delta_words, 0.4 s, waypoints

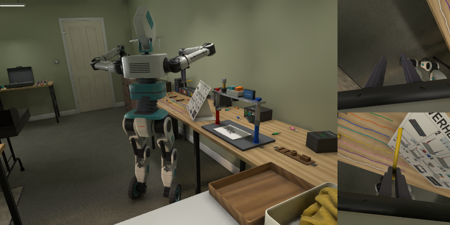R 117 314 1975, 0 100 1, 58 1 -82, 8. L -455 239 2150, 0 100 0, 100 0 -5, 39. Base. Camera 576, -2 29 96, 100 7 0

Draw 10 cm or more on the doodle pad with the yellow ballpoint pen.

R right 42 up 66 near 40 tipaway 0 close 8 L right 0 tipaway 0 B500500500
